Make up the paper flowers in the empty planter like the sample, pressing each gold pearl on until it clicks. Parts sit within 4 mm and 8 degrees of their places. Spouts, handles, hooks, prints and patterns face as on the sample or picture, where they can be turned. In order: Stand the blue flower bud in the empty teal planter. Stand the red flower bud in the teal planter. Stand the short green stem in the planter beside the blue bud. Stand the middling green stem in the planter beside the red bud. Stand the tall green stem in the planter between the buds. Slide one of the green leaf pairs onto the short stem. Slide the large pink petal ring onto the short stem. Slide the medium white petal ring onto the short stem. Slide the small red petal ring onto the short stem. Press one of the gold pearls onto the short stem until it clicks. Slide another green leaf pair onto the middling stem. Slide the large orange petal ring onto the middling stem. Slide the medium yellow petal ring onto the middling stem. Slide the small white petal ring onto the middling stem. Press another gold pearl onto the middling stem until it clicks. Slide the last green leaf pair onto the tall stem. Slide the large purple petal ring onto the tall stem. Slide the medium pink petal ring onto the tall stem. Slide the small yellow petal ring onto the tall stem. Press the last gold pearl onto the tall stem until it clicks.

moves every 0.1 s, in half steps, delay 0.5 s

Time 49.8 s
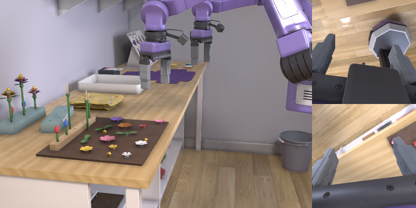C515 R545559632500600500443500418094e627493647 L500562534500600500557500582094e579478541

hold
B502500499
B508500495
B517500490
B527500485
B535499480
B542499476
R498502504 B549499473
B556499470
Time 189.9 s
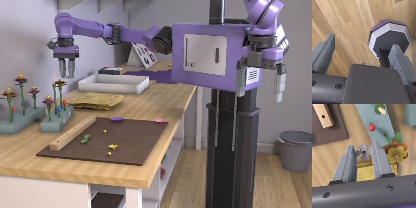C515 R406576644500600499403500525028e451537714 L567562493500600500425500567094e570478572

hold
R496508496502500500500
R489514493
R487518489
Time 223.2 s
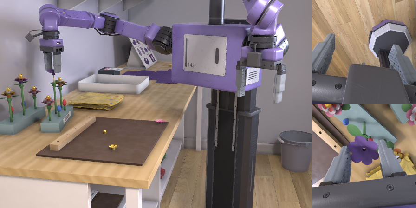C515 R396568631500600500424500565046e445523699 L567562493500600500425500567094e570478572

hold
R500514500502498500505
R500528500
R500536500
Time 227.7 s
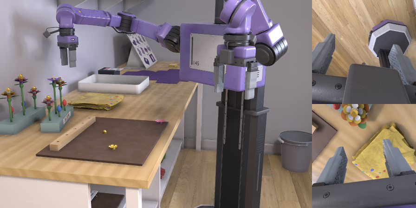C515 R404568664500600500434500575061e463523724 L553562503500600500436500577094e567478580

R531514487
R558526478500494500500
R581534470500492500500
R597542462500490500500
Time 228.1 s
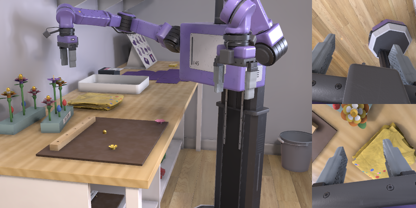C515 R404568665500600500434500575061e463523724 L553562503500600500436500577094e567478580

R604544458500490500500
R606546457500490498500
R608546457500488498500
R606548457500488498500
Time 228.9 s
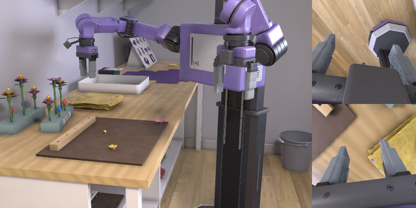C515 R429579654499600501428499569053e465528730 L553562503500600500436500577094e567478580

R608548455498488498500
R606546453500488498500
R604548450500488498500
R601548448500488498500
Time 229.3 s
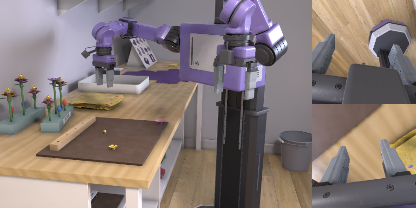C515 R448587647500600501423499564053e464529729 L553562503500600500436500577094e567478580

R603548448498488498500e469496407
R606546455498490500500
R609546461498490500500
R607544465498490498500
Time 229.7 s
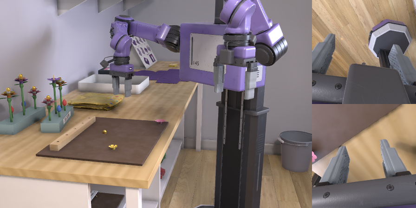C515 R467596639499600501419499558053e461527722 L553562503500600500436500577094e567478580

R601542468498490498500
R582534472498492498500
R558526478500494500500
R533514487
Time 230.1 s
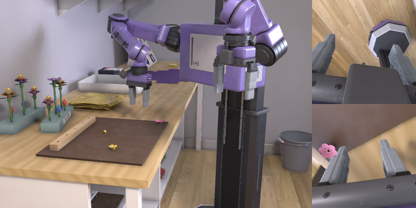C515 R485604630499600501415499553053e455525706 L553562503500600500436500577094e567479580

hold
hold
hold
R498514498
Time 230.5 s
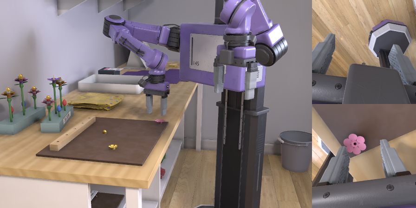C515 R502611625500600500412500548053e452527687 L553562502500600500436500577094e567479580

R498528496
R498536496
R498532498
R500520500
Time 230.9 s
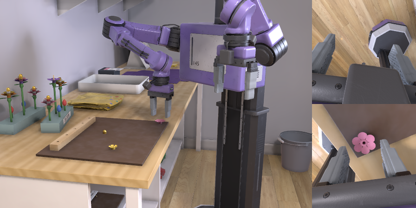C515 R505612624500600500412499547053e453527681 L553562503500600500436500577094e567479580

R500508500498500500485
R500498500
R500496500
R500496500
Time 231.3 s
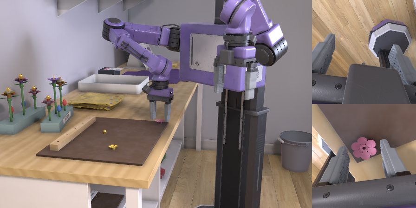C515 R504617623500600500412499547053e452529680 L553562503500600500436500577094e567479580

hold
hold
hold
hold
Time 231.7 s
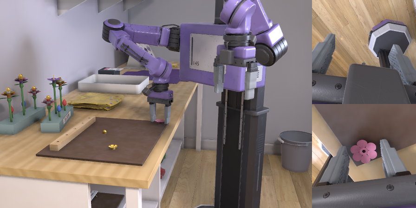C515 R504619623500600500412500547053e452531680 L553562503500600500436500577094e567479580

R500482500
R494462501
R472438503500498500500
R446426505500496500500
R416428506500494500500
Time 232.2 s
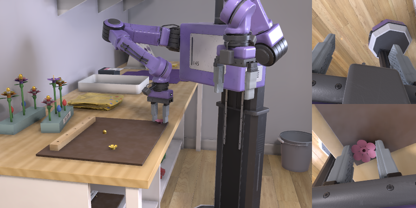C515 R504618623500600500412500547039e452530680 L553562503500600500436500577094e567479580

R395436510502492500500
R383446512502492500500
R381446512500492500500
R381448512500492500500
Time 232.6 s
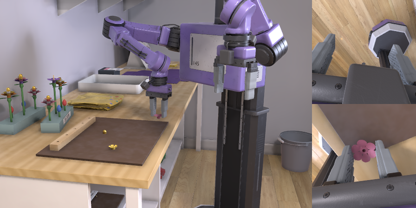C515 R502611623500600500412500547038e452527683 L553562502500600500436500577094e567479580

R381448512502492500500
R380448510502492502500
R380448510502492502500
R378448510500492502500
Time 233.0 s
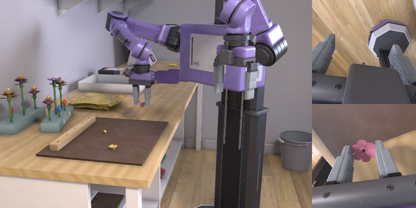C515 R481598625500600499409500542038e455522703 L553562503500600500436500577094e567479580

R379448512500492502500
R379446512500494502500
R381446512502494502500
R378446510502492502500
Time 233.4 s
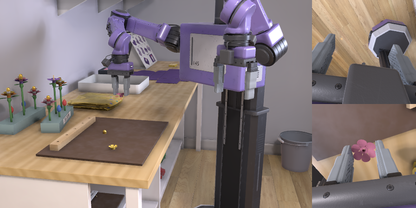C515 R462590627500600500407501538038e457521709 L553562503500600500436500577094e567479580

R380448510502492502500
R378448510500492502500
R378450510500492502500
R378458510500492502500
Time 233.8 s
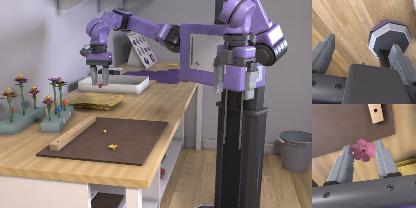C515 R441580629500600499406501534038e458519712 L553562503500600500436500577094e567479580

R384466509500492502500
R404480507500494502500
R428490505
R460500504502498502500
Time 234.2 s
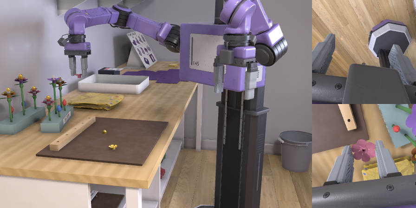C515 R419571631500600500404501529038e458515707 L553562503500600500436500577094e567479580

R482500502
hold
hold
hold
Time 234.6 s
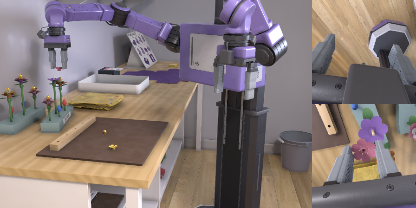C515 R400565633501600499403501525038e457513697 L553562503500600500436500577094e567479580

R499508494
R499516488
R499520486500502500500
R497518486
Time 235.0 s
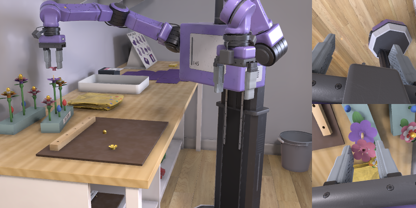C515 R397565634500600500403500524038e456513692 L553562503500600500436500577094e567479580

R497516492
R500514496
R502512500
R502512500
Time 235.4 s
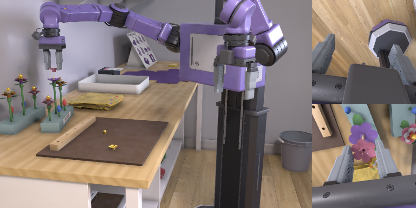C515 R396567632500600500403500524038e456514692 L553562503500600500436500577094e567479580

R500508500
hold
hold
hold
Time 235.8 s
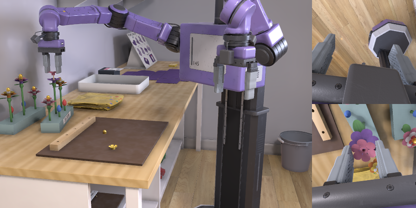C515 R396569631500600500403500525038e456515690 L553562503500600500436500577094e567479580

R500508500
R500518500
R500524500
R500520500
R500512500
